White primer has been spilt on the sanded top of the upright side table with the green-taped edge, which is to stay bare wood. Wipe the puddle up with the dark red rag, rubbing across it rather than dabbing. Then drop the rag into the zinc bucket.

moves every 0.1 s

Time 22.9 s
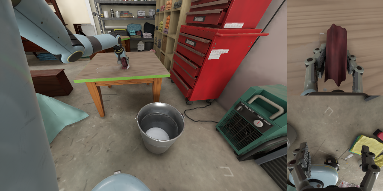C539 R636569276498600497570500429104e583536224 L459572447508581557600492497035e432518338 E546539

L510501491500500503500
L507501488500500503500
L505502486500500504500
L503502484500500504500
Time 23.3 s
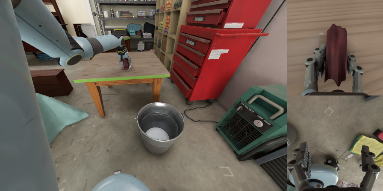C539 R636569276498600497570500429104e583536224 L462572443505582558600497497035e431520336 E546539

L502502483500500503500
L499501482500500502500
L498501483
L498502484
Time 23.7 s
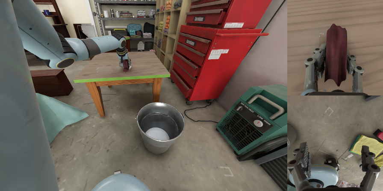C539 R636569276498600497570500429104e583536224 L463572436502582558600500497035e425521333 E546539

L498502486
L498502489
L499502492
L499502495
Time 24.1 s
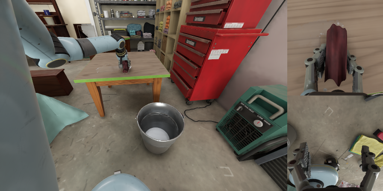C539 R636569276498600497570500429104e583536224 L463572432502582558600500496035e421520331 E546539

hold
hold
hold
hold
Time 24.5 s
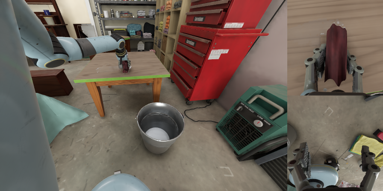C539 R636569276498600497570500429104e583536224 L463572432503582558600499496035e420520331 E546539

hold
hold
hold
hold
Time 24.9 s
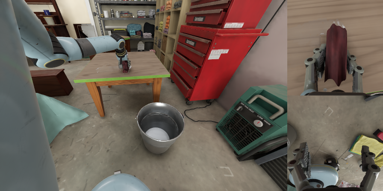C539 R636569276498600497570500429104e583536224 L463572432503582558600500496035e420520331 E546539

hold
L495502500499499501500
L489502500
L476503500
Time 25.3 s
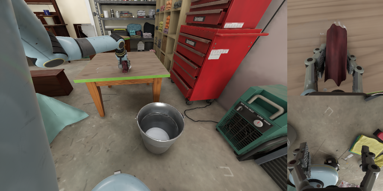C539 R636569276498600497570500429104e583536224 L461572432502582558600500497035e419519331 E546539

L465503500499499501500
L457503500
L454503500
L452503500
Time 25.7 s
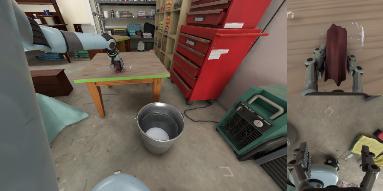C539 R636569276497600497570500429104e583536224 L447572432502581558600500497035e409509331 E546539

L452503500
L452503500
L451503499498499501500
L450503499
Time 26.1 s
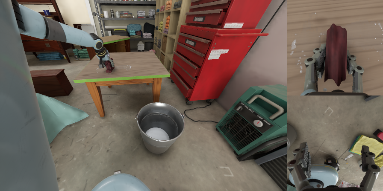C539 R633568276497600497570500428104e579535225 L427570434503581558600500496035e398493333 E546539

L451503499
L452503499
L453503500
L460502506
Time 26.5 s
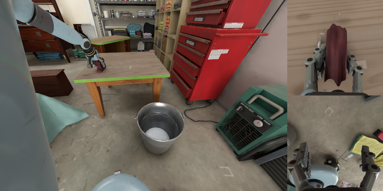C539 R633568276497600497570500428104e579535225 L410570435503581559600500496036e397481335 E546539

L471502515
L488502523499500500500
L500502529
L511503530
